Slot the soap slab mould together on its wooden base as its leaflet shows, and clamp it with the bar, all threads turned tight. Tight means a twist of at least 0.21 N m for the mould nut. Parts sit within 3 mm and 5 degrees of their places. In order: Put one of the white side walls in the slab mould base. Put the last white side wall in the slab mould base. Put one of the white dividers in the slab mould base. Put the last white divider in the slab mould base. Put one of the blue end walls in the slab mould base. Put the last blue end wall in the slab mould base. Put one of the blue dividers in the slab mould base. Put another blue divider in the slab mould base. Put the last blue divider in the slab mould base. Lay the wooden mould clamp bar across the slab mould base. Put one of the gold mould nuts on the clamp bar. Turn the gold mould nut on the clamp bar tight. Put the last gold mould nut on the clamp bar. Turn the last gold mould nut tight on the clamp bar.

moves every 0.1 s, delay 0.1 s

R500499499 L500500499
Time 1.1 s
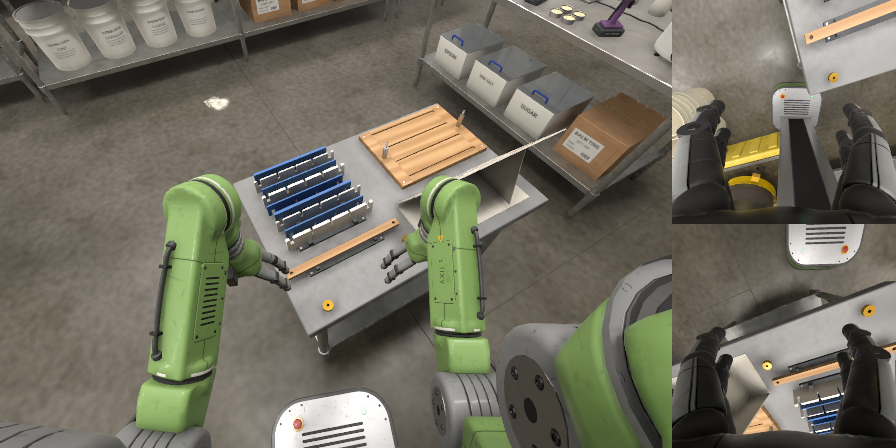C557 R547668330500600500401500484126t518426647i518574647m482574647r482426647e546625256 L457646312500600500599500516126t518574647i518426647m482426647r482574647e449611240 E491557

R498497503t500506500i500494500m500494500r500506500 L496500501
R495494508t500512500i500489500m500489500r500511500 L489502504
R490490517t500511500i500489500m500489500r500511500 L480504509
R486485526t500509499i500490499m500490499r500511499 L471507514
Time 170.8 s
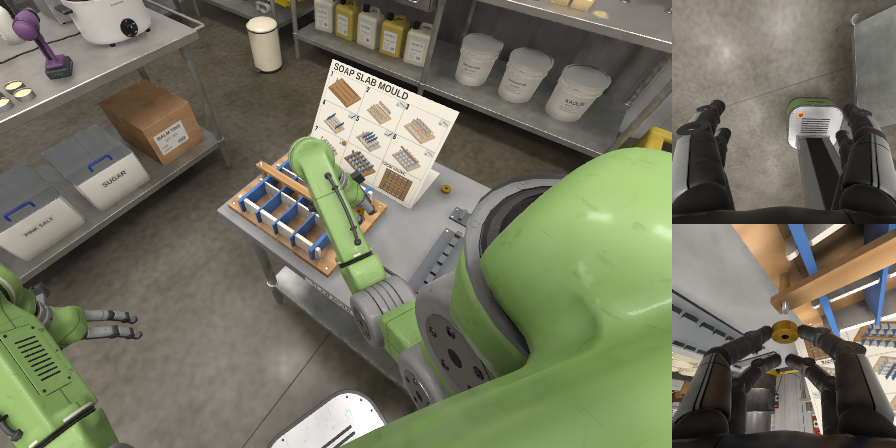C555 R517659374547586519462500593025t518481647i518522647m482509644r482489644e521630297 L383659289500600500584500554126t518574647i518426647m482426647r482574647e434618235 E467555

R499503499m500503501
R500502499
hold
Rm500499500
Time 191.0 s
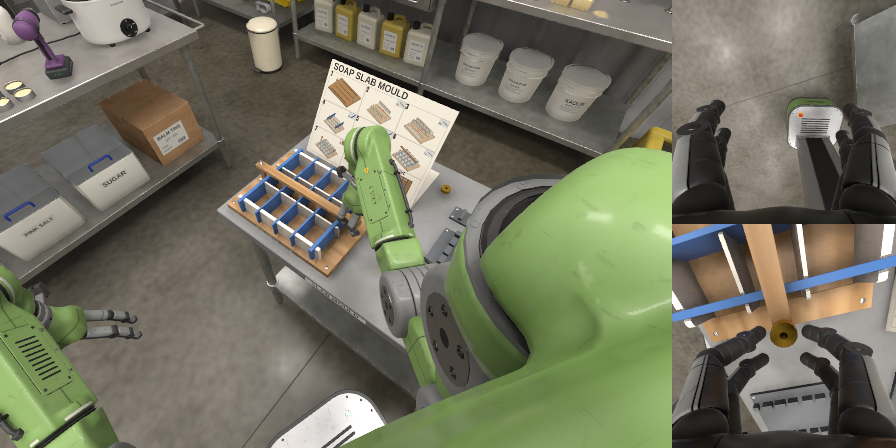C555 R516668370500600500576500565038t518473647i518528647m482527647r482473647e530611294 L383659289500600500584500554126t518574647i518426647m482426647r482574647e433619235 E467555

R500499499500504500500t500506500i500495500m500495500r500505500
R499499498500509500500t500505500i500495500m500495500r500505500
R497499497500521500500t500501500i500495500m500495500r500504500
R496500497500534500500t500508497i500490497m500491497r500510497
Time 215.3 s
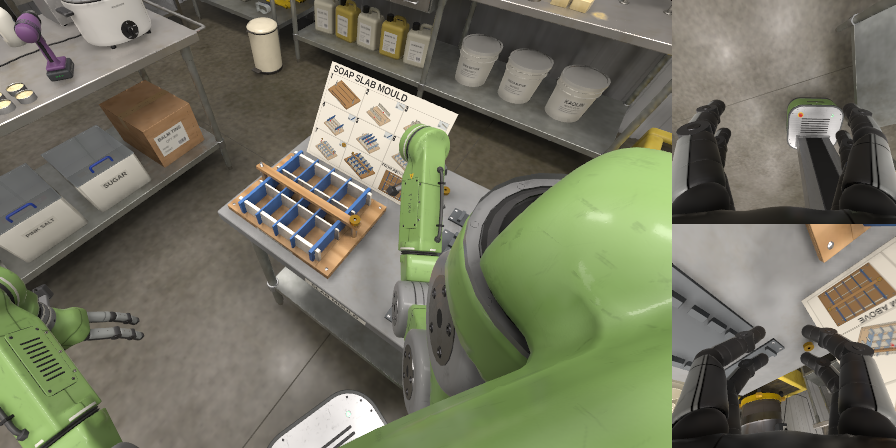C555 R561663384526593525466485593039t518472647i518528646m482528647r482472647e537633298 L383661289500600500584500554126t518574647i518426647m482426647r482574647e433621235 E467555

R532499507503484492500
R531500509503484492500
R530499511503483492500
R529499513503483492500
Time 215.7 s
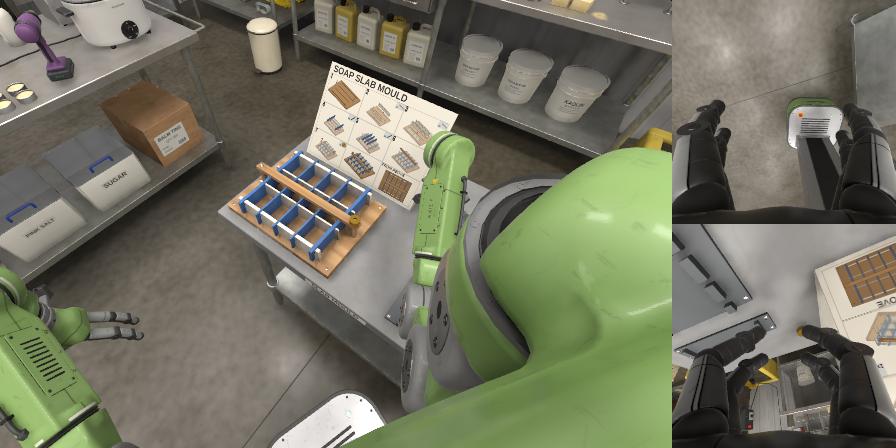C555 R577663389529588537439487578039t518472647i518528646m482528647r482472647e541634296 L383661289500600500584500554126t518574647i518426647m482426647r482574647e433621235 E467555

R526499516503484493500
R523499520503484493500
R521499523503483492500
R520499524503483492500
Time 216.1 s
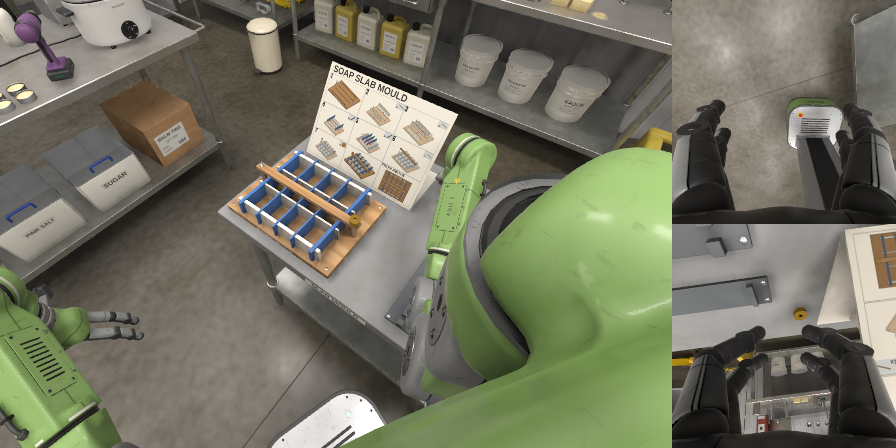C555 R586663397528584546423492563039t518472647i518528646m482528647r482472647e544634298 L383661289500600500584500554126t518574647i518426647m482426647r482574647e433621235 E467555

R517502525503483493500
R513506526503484493500
R505515527503488495500
R498524526502494497500
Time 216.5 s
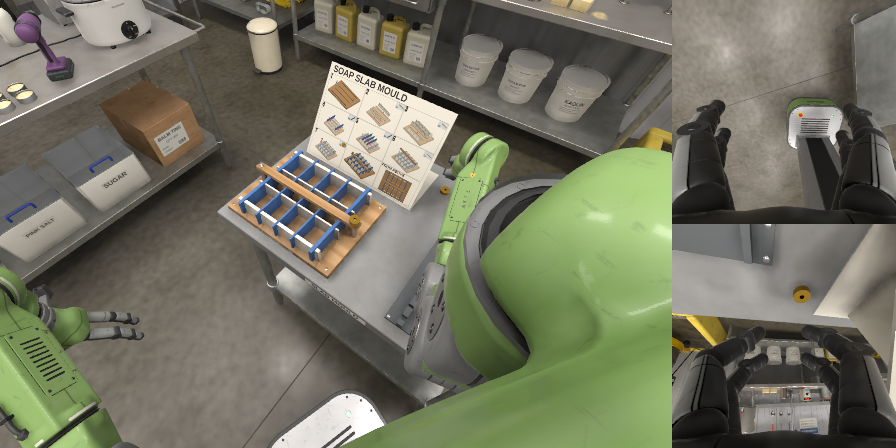C555 R593665409525580555409499542039t518472647i518528646m482528647r482472647e549632304 L383661289500600500584500554126t518574647i518426647m482426647r482574647e433621235 E467555

R493526521501497499500
R490522513
R491516507
R493510503
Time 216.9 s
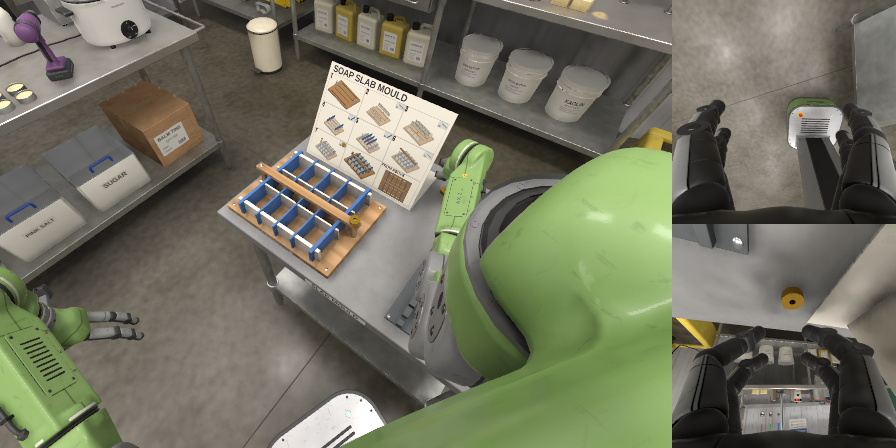C555 R590676417523579557408500538039t518472647i518528646m482528647r482472647e549631309 L383661289500600500584500554126t518574647i518426647m482426647r482574647e433621235 E467555

R495506501
R497503501
hold
R499500499
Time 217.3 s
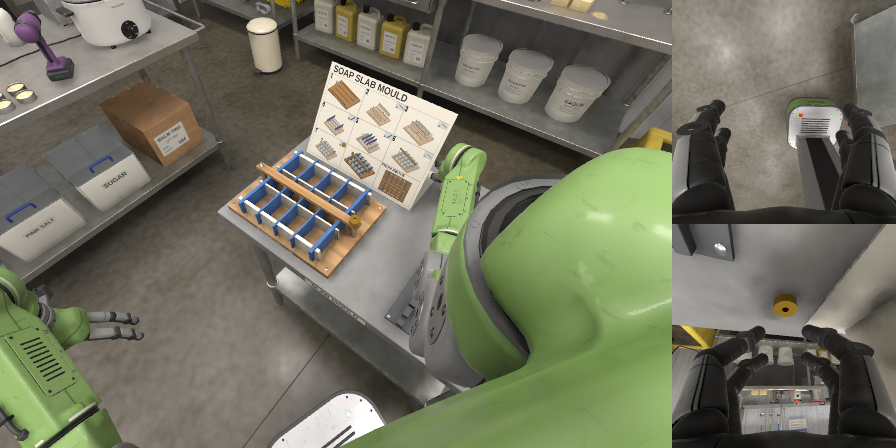C555 R589679419523579557408500538039t518472647i518528646m482528647r482472647e549631310 L383661289500600500584500554126t518574647i518426647m482426647r482574647e433621235 E467555

R499500499
hold
Re500507501
R499502498
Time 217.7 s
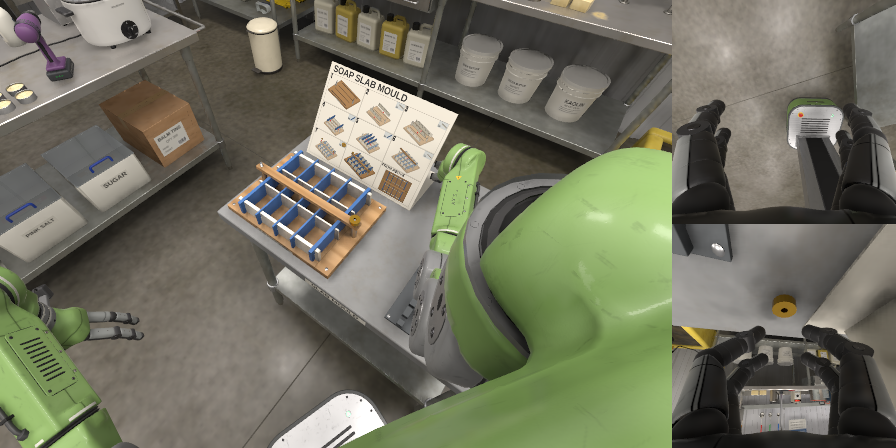C555 R589678419523579557408500538039t518472647i518528646m482528647r482472647e549631310 L383660289500600500584500554126t518574647i518426647m482426647r482574647e433620235 E467555

R498508498
R498512498
R499515498
R500514499
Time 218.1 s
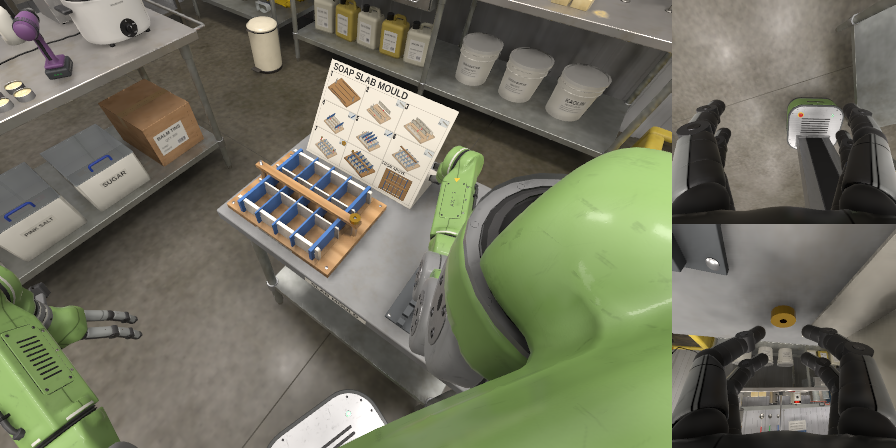C555 R588683419523579557408500538039t518472647i518528646m482528647r482472647e549632310 L383659289500600500584500554126t518574647i518426647m482426647r482574647e433619235 E467555

R500511498
R500506498
hold
hold
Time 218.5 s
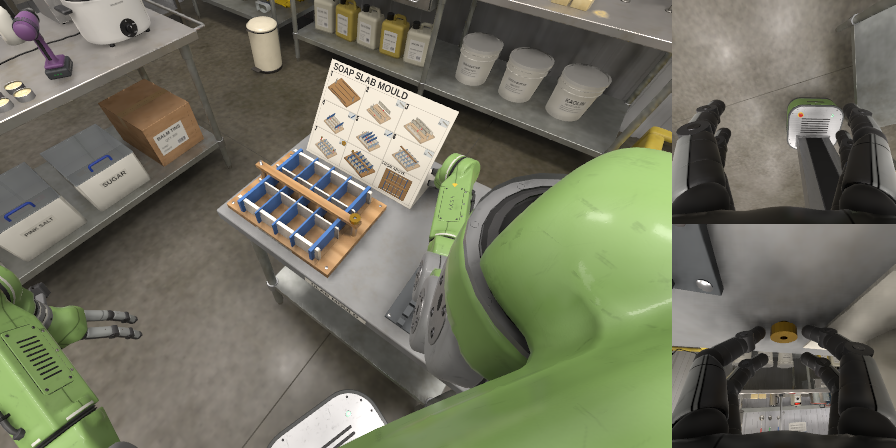C555 R588686418523579557408500538039t518472647i518528646m482528647r482472647e548632310 L383659289500600500584500554126t518574647i518426647m482426647r482574647e433619235 E467555

Rt500504500i500497500m500496500r500504500
Rt500505500i500491500m500495500r500505500
Rt500505500i500490500m500495500r500505500
Rt500505500i500496500m500495500r500505500
Rt500505500i500496500m500495500r500505500
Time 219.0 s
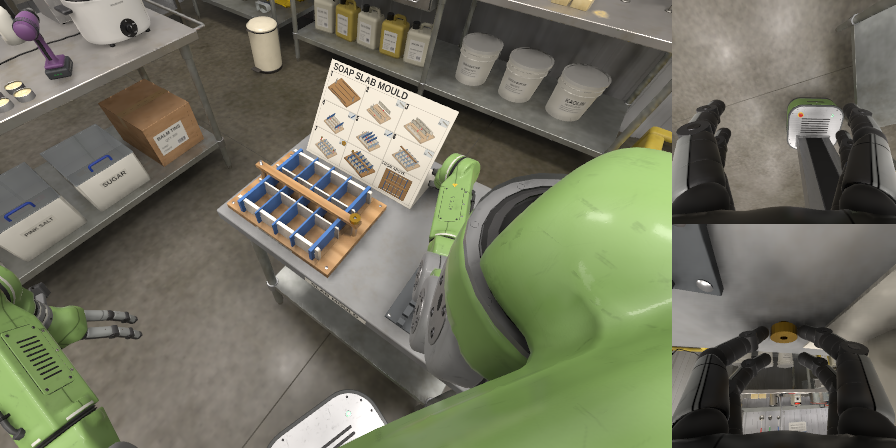C555 R588686418523579557408500538027t518477647i518521646m482523647r482477647e549632310 L383659289500600500584500554126t518574647i518426647m482426647r482574647e433619235 E467555

Rt500501500i500499500m500498500r500501500
Rt500504498i500492498m500495498r500505498
Rt500507497i500487495m500491496r500509496
Rt500509497i500485495m500489496r500511496
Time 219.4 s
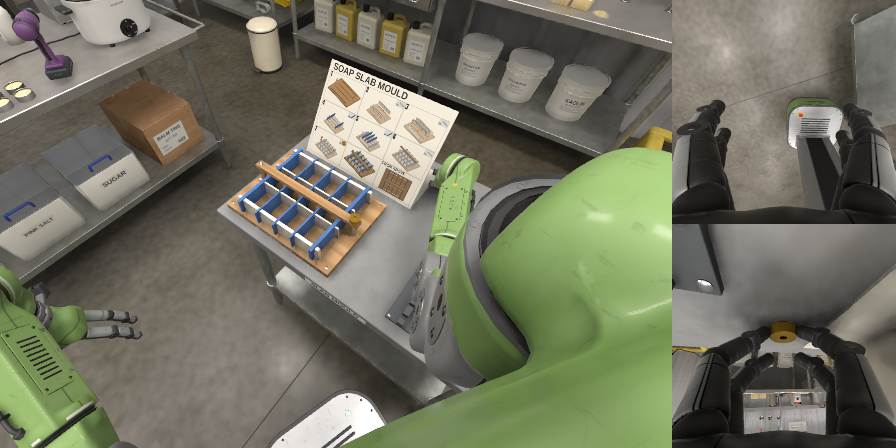C555 R588686418523579557408500538025t518479647i518520647m482518646r482482646e549632310 L383659289500600500584500554126t518574647i518426647m482426647r482574647e433619235 E467555

Ri500487496m500493498r500507498
Rt500506499i500491498m500500501r500500501
Rt500504499i500494499m500505502r500495502
hold
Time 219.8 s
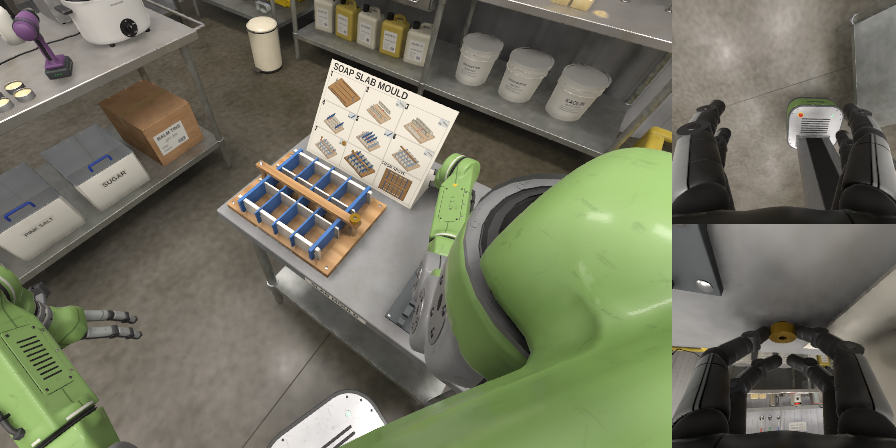C555 R588686418523579557408500538024t518479646i518519646m482510643r482490643e549632310 L383659289500600500584500554126t518574647i518426647m482426647r482574647e433619235 E467555

R500497499m500503501
R500490499i500493498
R500479500
R500466499
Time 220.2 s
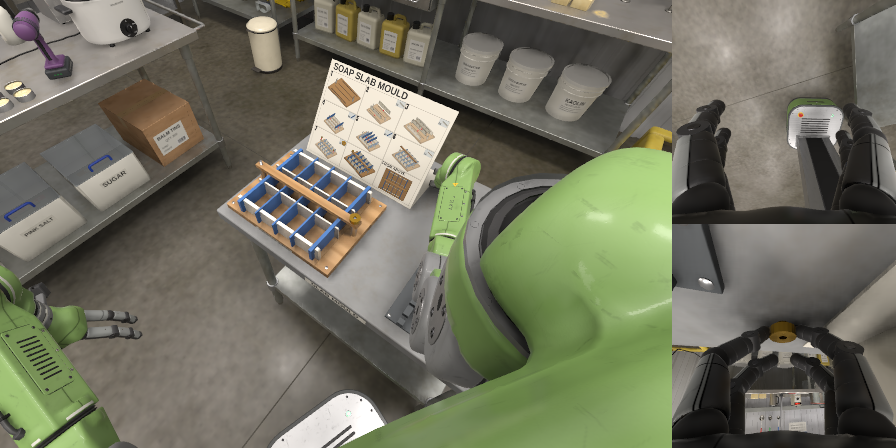C555 R588685418523579557408500538025t518478647i518520647m482515645r482485645e548632310 L383659289500600500584500554126t518574647i518426647m482426647r482574647e433619235 E467555

R499458498
R499456499t500505498i500492497m500499499r500501499
R500460499t500506498i500490497m500497499r500503499
R500470499t500507498i500489497m500496499r500504499
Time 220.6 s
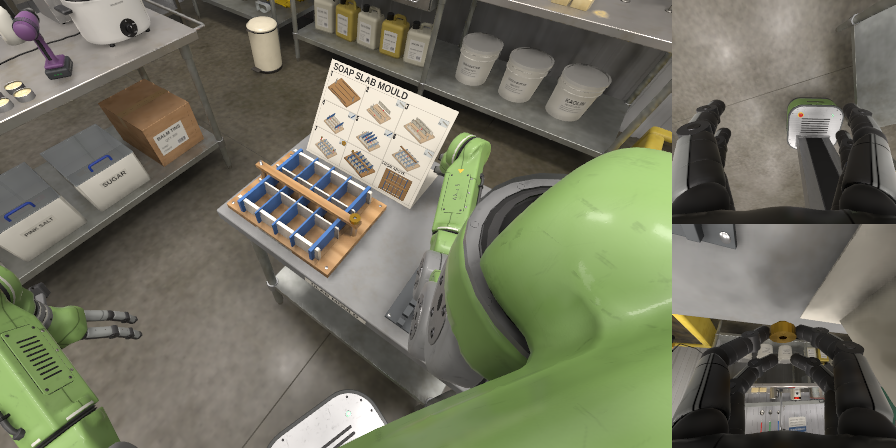C555 R588667418523579557408500538025t518478647i518519647m482514645r482485644e549629311 L383659289500600500584500554126t518574647i518426647m482426647r482574647e433619235 E467555

R500481500t500508498i500488496m500496499r500504499
R500490500t500509497i500487495m500496498r500504499
Rt500510497i500486495m500496498r500504499
hold
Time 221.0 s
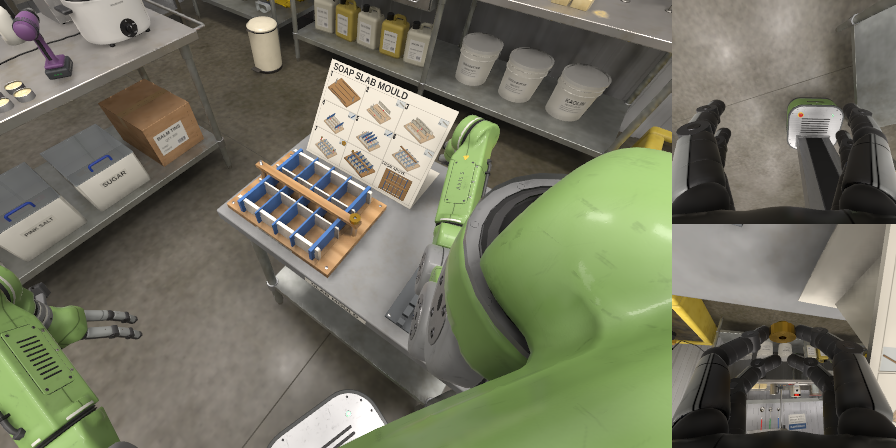C555 R588660419523579557408500538024t518479647i518519646m482510643r482490643e549628312 L383659289500600500584500554126t518574647i518426647m482426647r482574647e433619235 E467555

hold
B501501500
B507505494
B515511485
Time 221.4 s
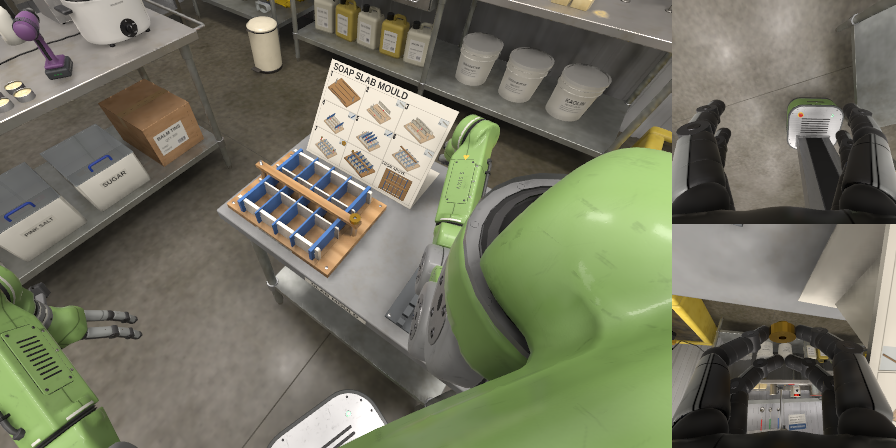C555 R588660419523579557408500538024t518479647i518519646m482508642r482492643e549628312 L383659289500600500584500554126t518574647i518426647m482426647r482574647e433619235 E467555

B524517475
B533523467
B541528460
B547532454
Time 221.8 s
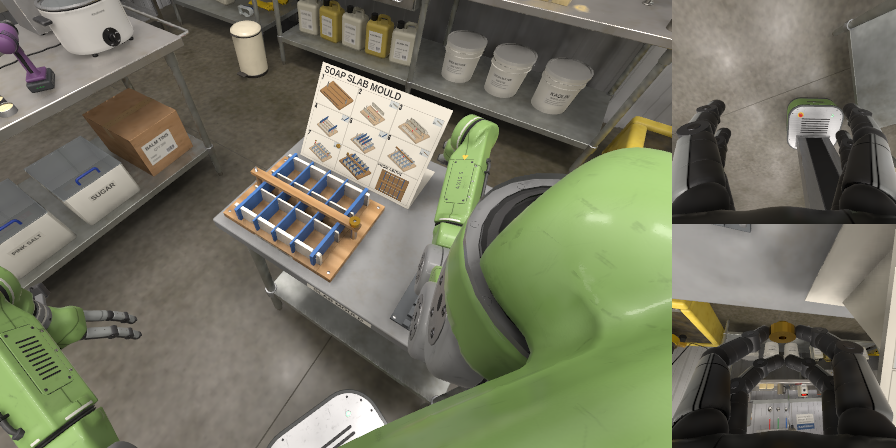C555 R587660419523579557408499538024t518479647i518519646m482508642r482492643e547628313 L382658290500600500584500554126t518574647i518426647m482426647r482574647e431620236 E467555

B551534450
B553535447
B554536446
B553535447
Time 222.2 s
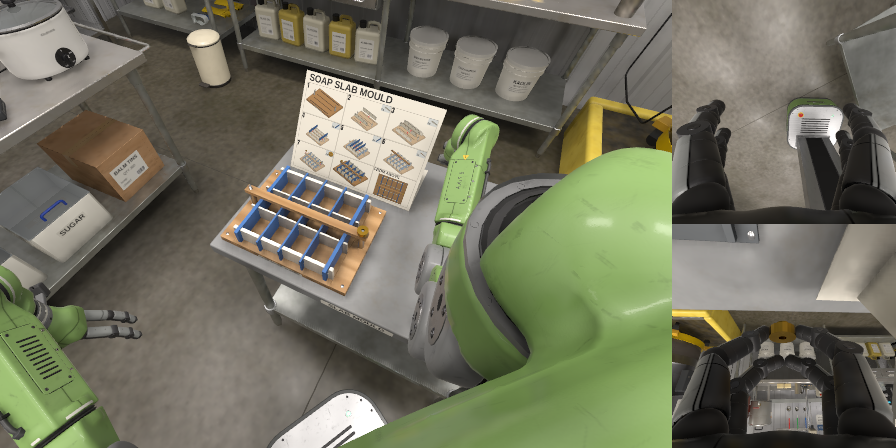C555 R588660419523579557408500538024t518479647i518519646m482508642r482492643e548628313 L383659290500600500584500554126t518574647i518426647m482426647r482574647e430619239 E467555

Rt500508498i500489497m500503502r500497501 B550533450
Rt500505499i500494498m500507503r500493502 B546531454
B540527460
B532522468
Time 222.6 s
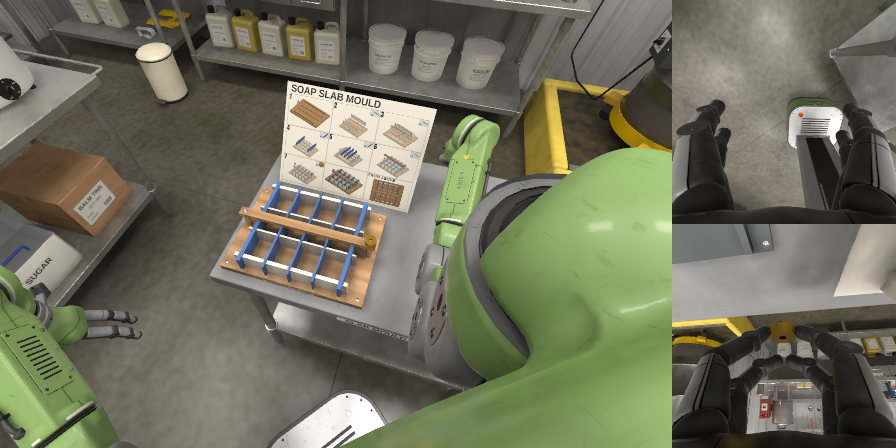C555 R589660418524579557408500538024t518479647i518519647m482510644r482490643e550628311 L383659289500600500584500554126t518574647i518426647m482426647r482574647e434619235 E467555

Ri500492497m500501500r500499500 B524517476
Rt500506498i500490497m500498499r500502500 B514510485
Rt500508497i500489496m500496498r500503499
Rt500509497i500488496r500504499
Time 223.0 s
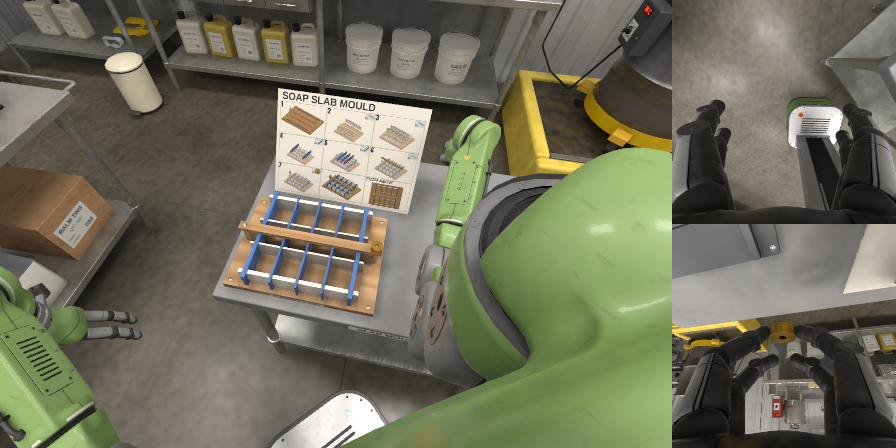C555 R589660418524579557408500538025t518479647i518519646m482513644r482487644e551628310 L384659289500600500584500554126t518574647i518426647m482426647r482574647e435619234 E467555

Ri500486495m500496498r500505498
Rt500509497m500496499
hold
hold
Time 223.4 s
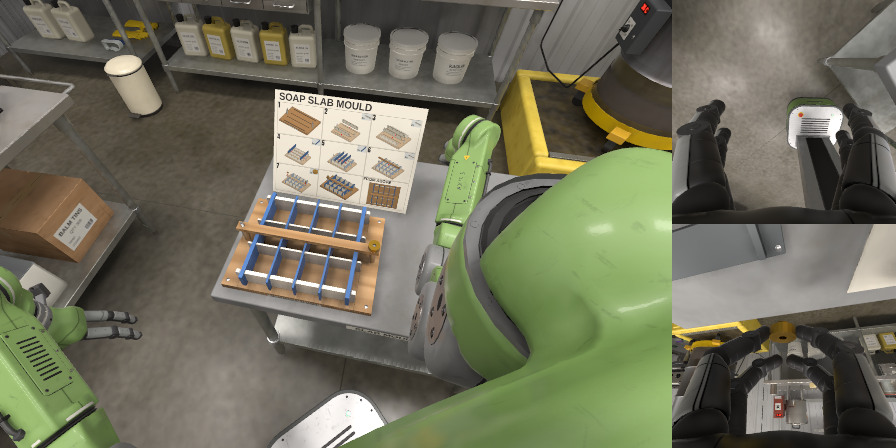C555 R588660419523579557408499538024t518479647i518519646m482509643r482491643e548628312 L382658289500600500584500554126t518574647i518426647m482426647r482574647e432620236 E467555

hold
hold
hold
R497496491498500501500
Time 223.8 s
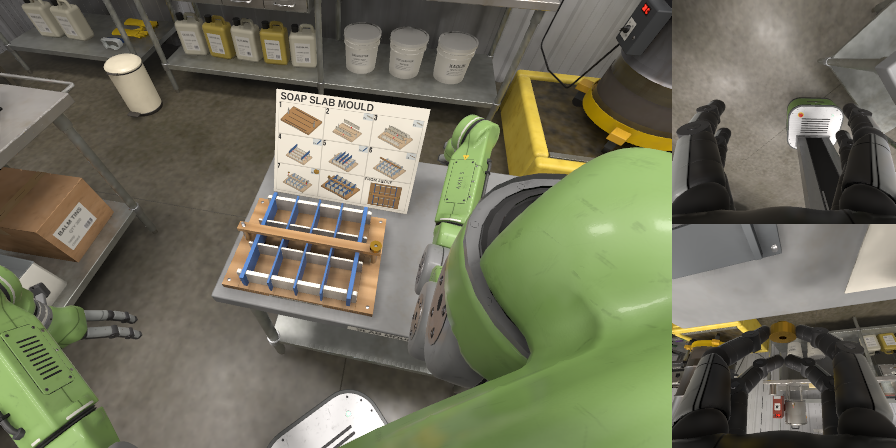C555 R588660418524579557408500538024t518479647i518519646m482508642r482492642e550628311 L383659289500600500584500554126t518574647i518426647m482426647r482574647e433619235 E467555

R491492484495500502500
R483488475491500503500
R475484468488500505500
R468483465486500506500
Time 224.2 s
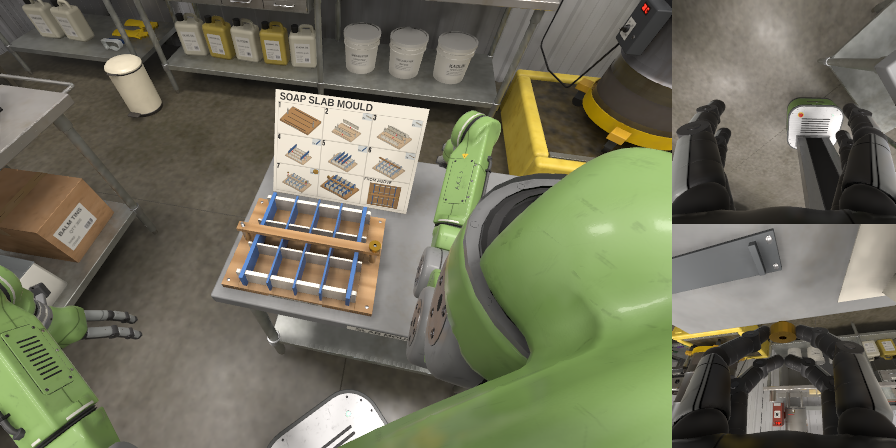C555 R583657410520585549408500538024t518479647i518519646m482508642r482492642e547628309 L383659289500600500584500554126t518574647i518426647m482426647r482574647e433619235 E467555

R463483466484500506500
R457485470484500506500
R452487476486500506500
R449490482492499504500
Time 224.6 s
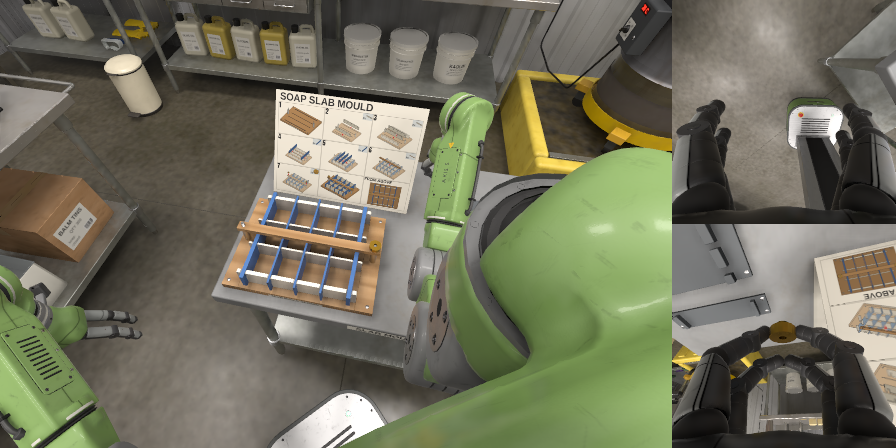C555 R568651398514594532408500538024t518479647i518519646m482508642r482492642e544625309 L383659289500600500584500554126t518574647i518426647m482426647r482574647e433619236 E467555

R446491488500498501500
R444494493504498499500
R444496497504497499500
R445497501504497499500
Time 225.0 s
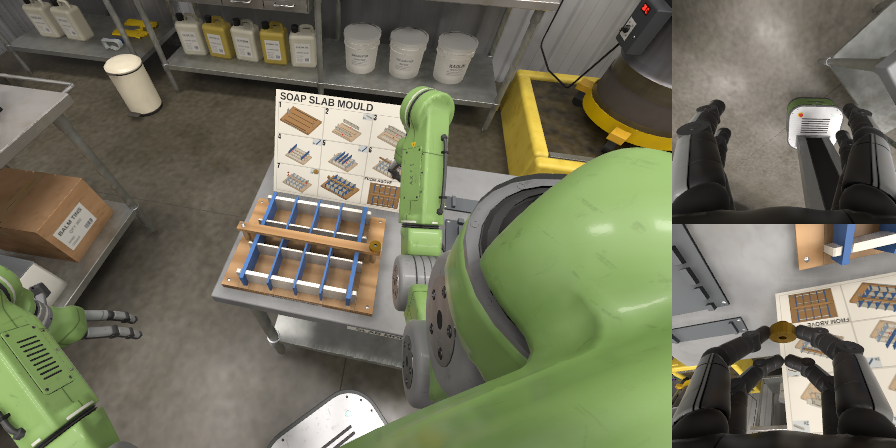C555 R545648392511595530407500536024t518479647i518519646m482508642r482492642e536626306 L383659289500600500584500554126t518574647i518426647m482426647r482574647e433619235 E467555

R445499504505497499500
R445500505505498499500
R446500504505498499500
R445500500505497499500
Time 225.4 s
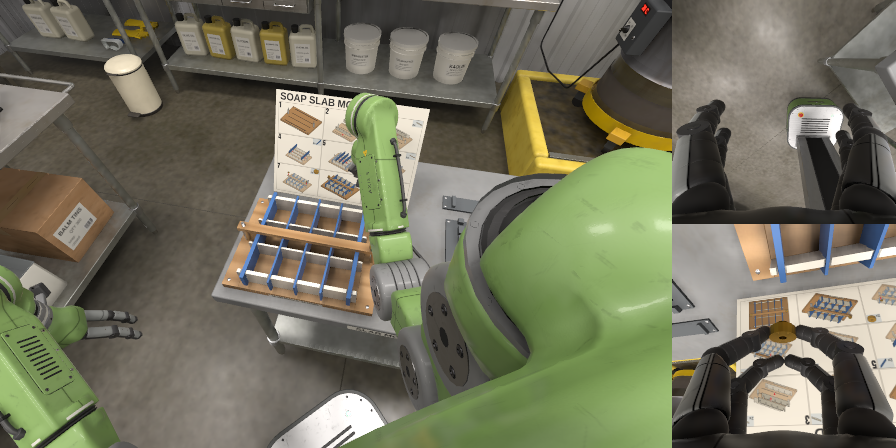C555 R521648395512592537406500533024t518479647i518519646m482508642r482492642e527627305 L383659289500600500584500554126t518574647i518426647m482426647r482574647e433619235 E467555

R445501496505497499500
R446503492505497499500t500508497i500488496m500502501r500498501
R447503490506497500500t500505498i500492497m500506502r500494502
R448504487506497500500t500506498i500491497m500505502r500496502
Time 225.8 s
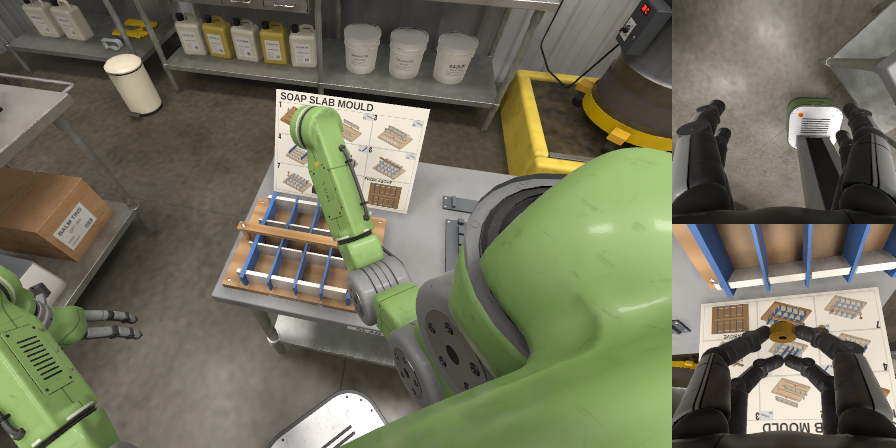C555 R497649394513589544404500529024t518479647i518519646m482508643r482492643e518628304 L383659289500600500584500554126t518574647i518426647m482426647r482574647e433619235 E467555

R448505484505497499500t500507498i500489497m500502501r500499501
R449506480505498499500t500507498i500491497m500501500r500499500
R450506477505498499500t500505499i500494499m500503501r500497501
R451507476505497499500i500494498
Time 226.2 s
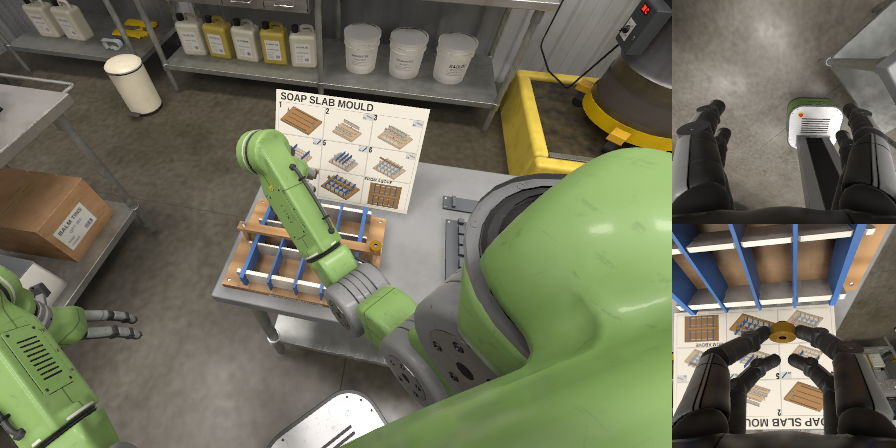C555 R471652387513584552403500526024t518479647i518519646m482512644r482488644e508629299 L383659289500600500584500554126t518574647i518426647m482426647r482574647e433619235 E467555

R452507475505497499500
R454507476505497499500i500493498r500499500
R458508478504497500500
R466507482503498500500i500491497m500499499r500501499
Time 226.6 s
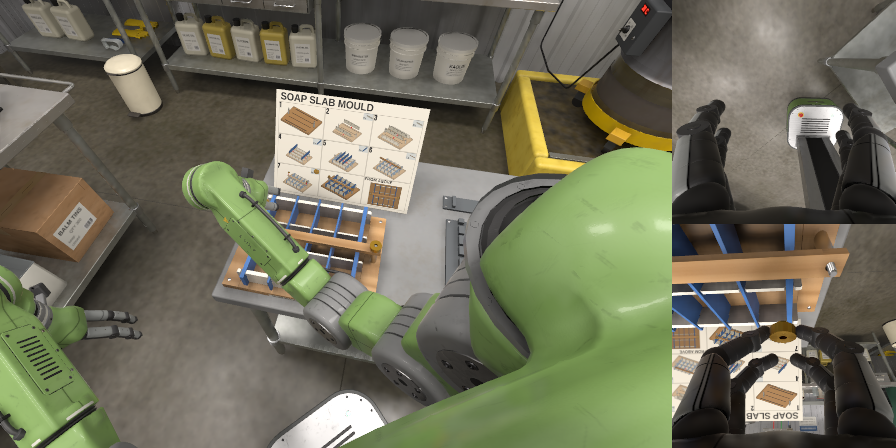C555 R452655378514580558403500522025t518479647i518520647m482515645r482485645e501629296 L383659289500600500584500554126t518574647i518426647m482426647r482574647e433619235 E467555

R476506487t500506498i500490497m500497499r500503499
R487506493t500505498i500491497m500499499r500501499
R495507497t500506498i500490497m500498500r500502500
R500506498t500504499i500493498m500502501r500498501
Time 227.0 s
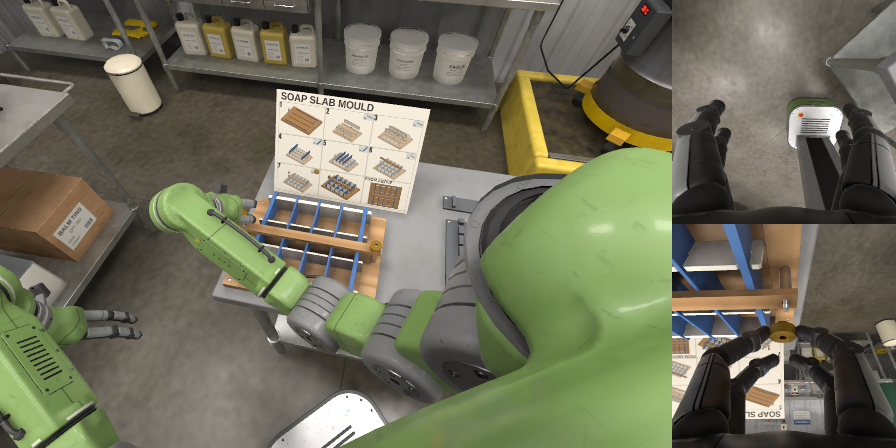C555 R441658372513579560402500521025t518479647i518519647m482513644r482487644e496627294 L383659289500600500584500554126t518574647i518426647m482426647r482574647e434619236 E467555

R501504499
hold
Rt500505498m500501500
hold
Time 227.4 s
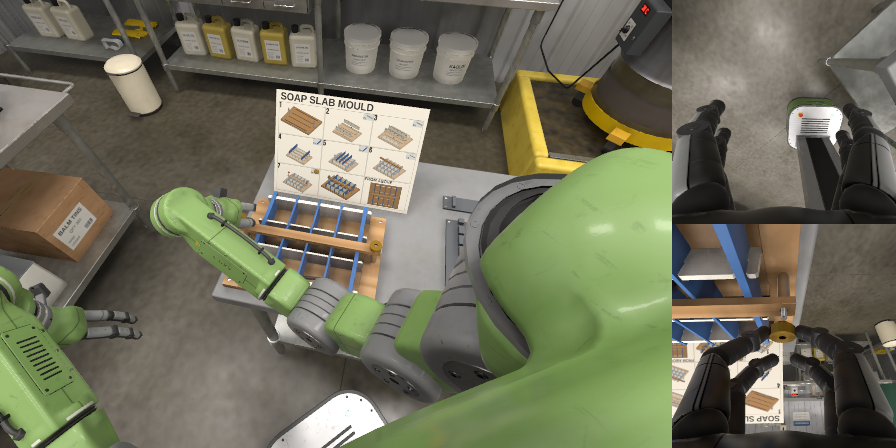C555 R440660372513579560402500521025t518478647i518519647m482514645r482485645e496628294 L383659289500600500584500554126t518574647i518426647m482426647r482574647e433619235 E467555

hold
hold
hold
R503499499
hold
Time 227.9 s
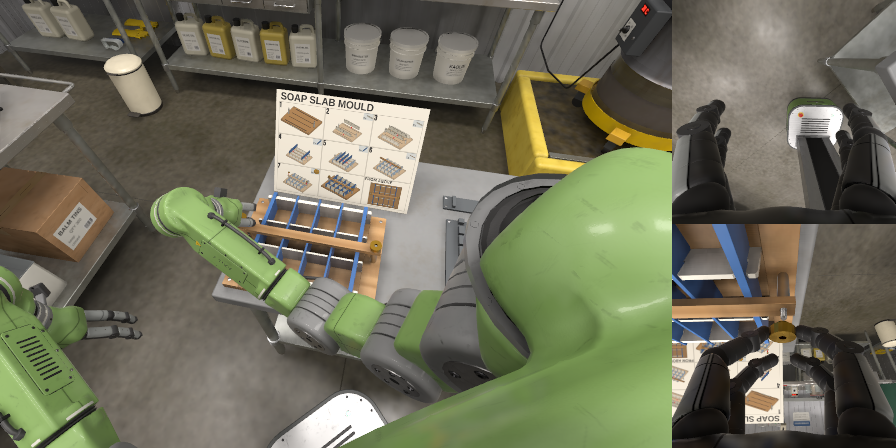C555 R440660372513579560402500521025t518478647i518519647m482515645r482485645e496628294 L383659289500600500584500554126t518574647i518426647m482426647r482574647e434619235 E467555

R502499500
hold
hold
R500499500
